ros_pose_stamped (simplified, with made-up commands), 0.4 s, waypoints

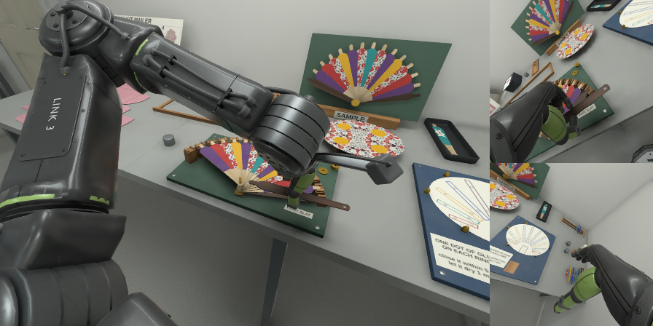R 441 -387 1162, 0 0 -100, 100 0 0, 96, tips 15 -12 123, 21 106 124, 4 106 125, -13 107 122, -28 104 102. L 385 132 933, 0 2 -100, -98 -18 0, 8, tips 18 -28 107, 18 -58 109, 6 -43 69, -10 -41 62, -22 -40 56. Base. Head 35 40. Camera 91 47 1252, 63 45 -64, 58 -82 0
right_pose: {position: {x: 0.4405, y: -0.3869, z: 1.1618}, orientation: {x: -0.707, y: -0.707, z: 0.000, w: 0.002}}
right_gripper: {position: 0.0960}
right_thumb: {thumb_x: 0.0149, thumb_y: -0.0120, thumb_z: 0.1231}
right_index: {index_x: 0.0211, index_y: 0.1056, index_z: 0.1242}
right_middle: {middle_x: 0.0039, middle_y: 0.1063, middle_z: 0.1253}
right_ring: {ring_x: -0.0125, ring_y: 0.1067, ring_z: 0.1216}
right_little: {little_x: -0.0281, little_y: 0.1044, little_z: 0.1022}
left_pose: {position: {x: 0.3849, y: 0.1319, z: 0.9327}, orientation: {x: -0.768, y: 0.640, z: 0.007, w: 0.008}}
left_gripper: {position: 0.0079}
left_thumb: {thumb_x: 0.0177, thumb_y: -0.0281, thumb_z: 0.1065}
left_index: {index_x: 0.0181, index_y: -0.0585, index_z: 0.1088}
left_middle: {middle_x: 0.0063, middle_y: -0.0434, middle_z: 0.0694}
left_ring: {ring_x: -0.0095, ring_y: -0.0410, ring_z: 0.0620}
left_little: {little_x: -0.0215, little_y: -0.0401, little_z: 0.0561}
base: {forward: 0.0000, left: 0.0000, turn_left: 0.000}
head: {pan: 0.616, tilt: 0.693}

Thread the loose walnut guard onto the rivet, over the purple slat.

right_pose: {position: {x: 0.4400, y: -0.3860, z: 1.1624}, orientation: {x: -0.707, y: -0.707, z: 0.000, w: 0.002}}
left_pose: {position: {x: 0.3839, y: 0.2163, z: 0.9424}, orientation: {x: -0.719, y: 0.695, z: 0.023, w: 0.028}}
left_gripper: {position: 0.0053}
left_thumb: {thumb_x: 0.0175, thumb_y: -0.0294, thumb_z: 0.1055}
left_index: {index_x: 0.0189, index_y: -0.0560, index_z: 0.1064}
left_middle: {middle_x: 0.0062, middle_y: -0.0434, middle_z: 0.0693}
left_ring: {ring_x: -0.0096, ring_y: -0.0412, ring_z: 0.0620}
left_little: {little_x: -0.0213, little_y: -0.0401, little_z: 0.0561}
base: {forward: 0.0001, left: 0.0000, turn_left: 0.000}
